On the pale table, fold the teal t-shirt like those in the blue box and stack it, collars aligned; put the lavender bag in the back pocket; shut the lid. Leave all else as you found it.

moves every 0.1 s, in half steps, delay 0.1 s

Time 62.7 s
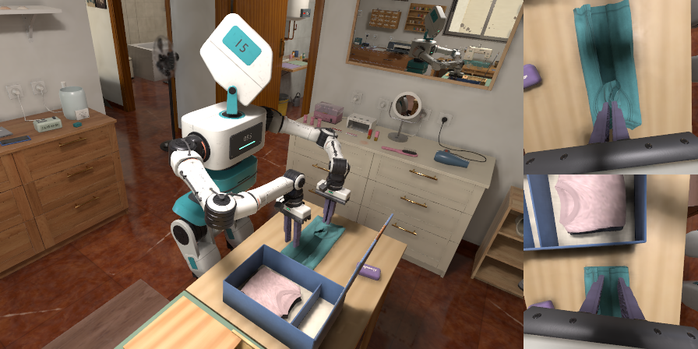C530 R542706486508599494435510575031e480639440 L583711525499600500419499559000e585648601

R498502504500518496500 L530526475503500504500
R498502504500518496500 L520528483504500502500
R496504503500520496503 L508530493502500501500
R496504503500520496500 L500530500501500503500
R496502503500520496500 L496528504
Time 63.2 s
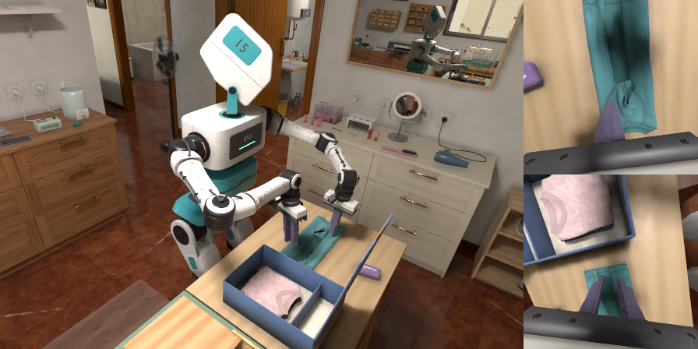C530 R541707487512599492452513587031e480640439 L589720521495600504419494559000e584651593

R496502503500520496500 L490520506
R497504505498522495504 L486508511500500500500e502498514
R497504505499522493500 L482502513
R498502504501522494500 L482502513
R496502504501522494500 L479504514
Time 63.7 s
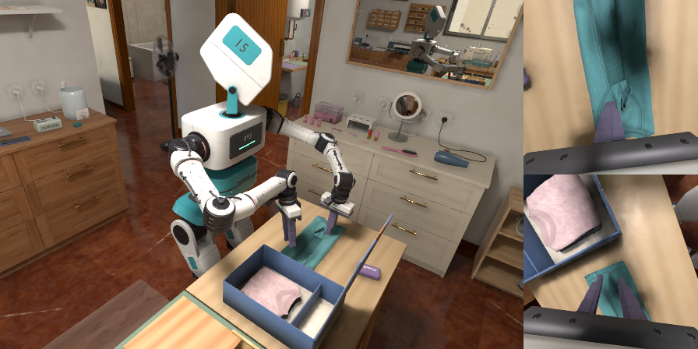C530 R541708488515598489470515594035e479642440 L585723523494600504420493559000e584652595

R496504504501522494500 L481500515
R496504504501522494500 L481500515499500497500
R498502504501522494503 L479500514497500496500
R498502504501522494500 L479500516496500496500
R497504505501520494500 L479500516496500496500
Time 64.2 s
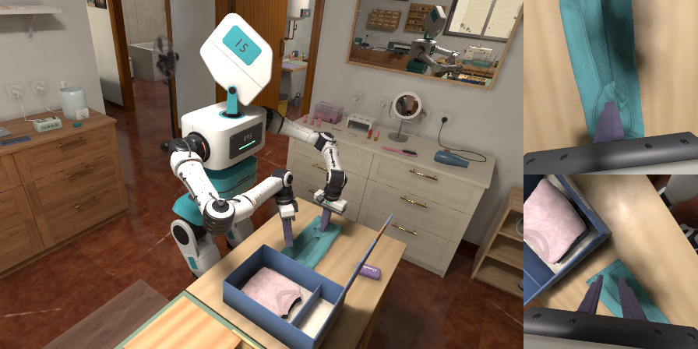C530 R540709489518597487492515598035e479644440 L580723527497600502419496559000e584653601

R496504504502520492500 L479500516497500496500
R496504503502522492500 L479500516497500496500
R498502504503522495500 L478502518498500495500
R497502505503520495500 L477502520498500495500
R496504504502520492500 L477500520497500496500
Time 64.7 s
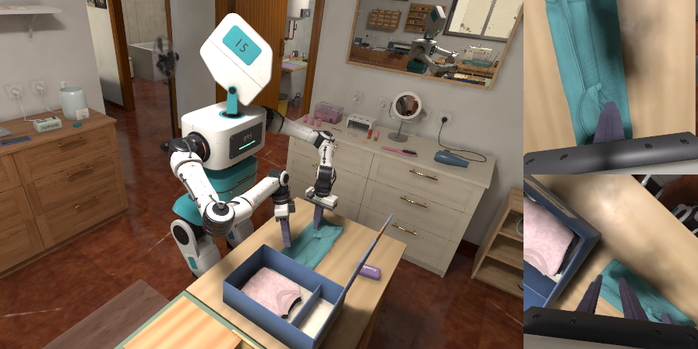C530 R539710490522596484513513598038e479647440 L574723532502600499419502559000e584654607

R496504503502520492500 L479498516497500496500
R498502504503520495500 L481498515
R498502504503518495500 L481496515498500499500
R497504505502518492500 L482488513
R496502503502518492503e501504503 L486480511
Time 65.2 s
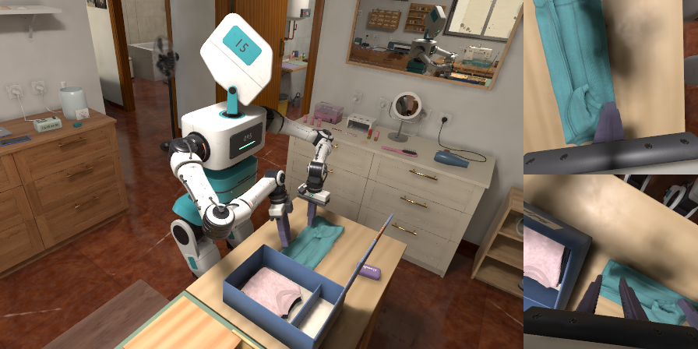C530 R538711491526595481534509594038e479650441 L567722537505600496419506559000e583654612

R496502503503516495500 L493476505502500501500
R498502504503514495500 L497476501
R498502504503514495500 L499476497
R498502504503514495500 L501476498501500503500
R498502504503514495500 L502476496
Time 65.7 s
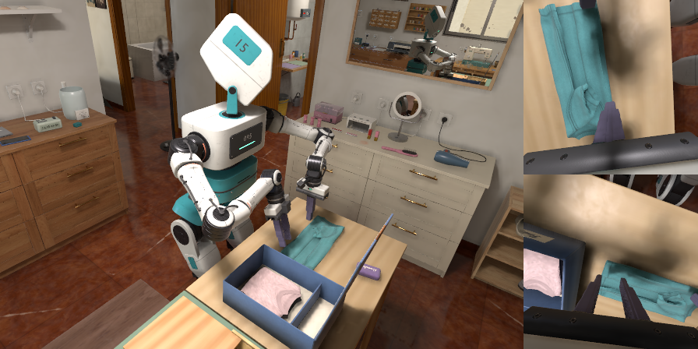C530 R537711492528594480548504588041e478652442 L566715537504600497419505559000e584651612

R499502502501514494500 L502476496503500504500
R497502501501512494500 L503476495
R497502501502510496500 L505478494503500504500
R499502502502508496500 L506478492
R501502503502506496500 L507478490501500503500
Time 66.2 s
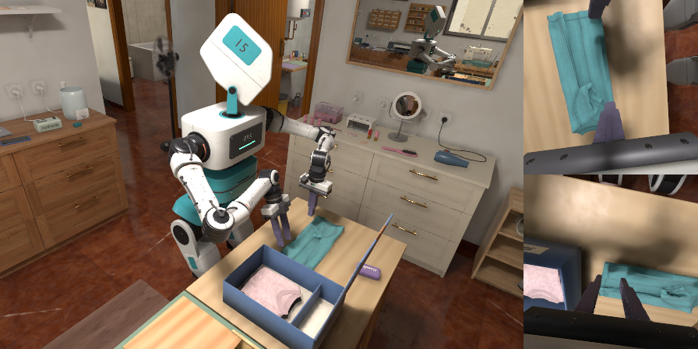C530 R537712492530593478557500582041e478654443 L568708536501600499419501559000e585649609

R499500502501504498500 L505488494502500501500
Le503490495
R500500500 L500500500
hold
L500500500500502500510
